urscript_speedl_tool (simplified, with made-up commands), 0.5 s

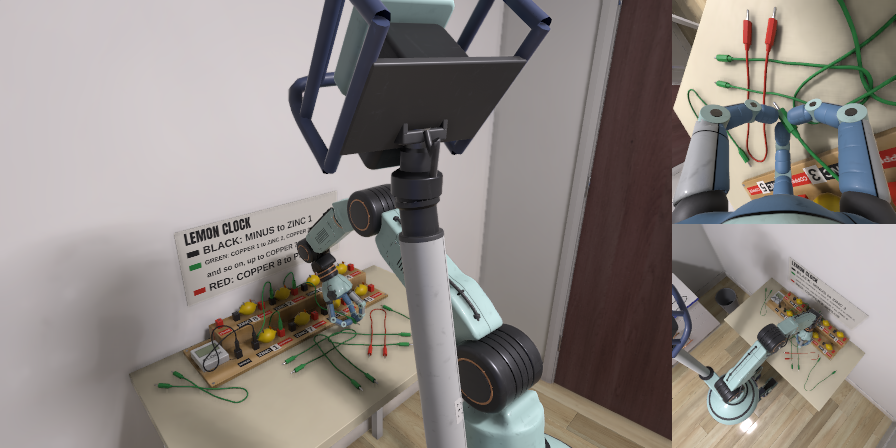R 29 662 991, 45 84 -29, -71 54 46, 10, tips 0 -16 133, 13 6 130, -9 3 130. Base. Camera 697, -1 34 94, 100 4 0

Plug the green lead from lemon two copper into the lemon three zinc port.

speedl(in_tool([-0.010, -0.033, -0.136, -0.65, 0.27, -0.22]), a=5)
rq_move(255)
set_thumb([0.000, 0.000, 0.000])
set_index([0.000, 0.000, 0.000])
set_middle([0.000, 0.000, 0.000])
set_base([0.000, 0.000, 0.000])
